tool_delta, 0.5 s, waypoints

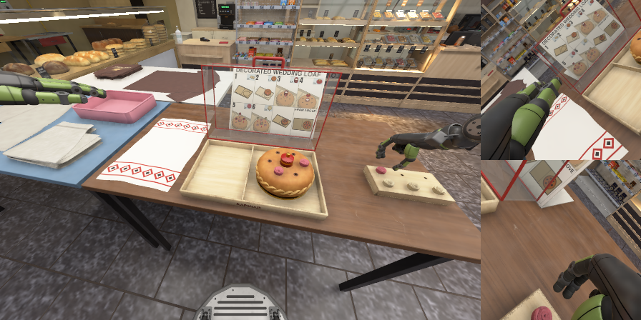R 513 390 394, 0 100 -1, -20 1 98, 44, tips 15 17 124, 23 76 125, 6 76 125, -10 40 66, -21 39 59. L -339 175 256, 9 98 16, -48 18 -86, 29, tips 55 -104 74, 27 -144 96, 4 -153 102, -18 -145 97, -40 -125 83. Base. Camera 478, 0 70 71, 100 0 0

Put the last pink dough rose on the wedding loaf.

R500496538499500501488t500509500i500492500m500491500r500500500l499500500 L500500500500500500499t500500500i500500500m500500500r500500500l500500500
